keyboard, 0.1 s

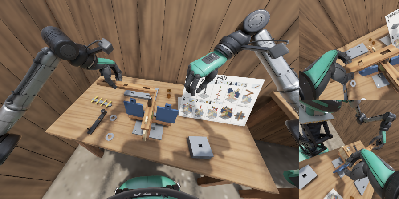R 177 255 286, 0 100 0, -96 0 -28, 11, tips 15 34 124, 24 60 125, 7 60 125, -10 40 66, -21 39 60. L -144 272 355, 19 98 -3, -15 0 -99, 30, tips 14 -25 124, 24 -70 125, 6 -70 124, -10 -43 56, -22 -42 51. Base. Head -3 41. Camera 590, 0 73 69, 100 -1 0

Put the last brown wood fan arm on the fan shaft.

L> d21 f3 s2 e1 x15 thumb 0 1 1 middle 1 -1 0
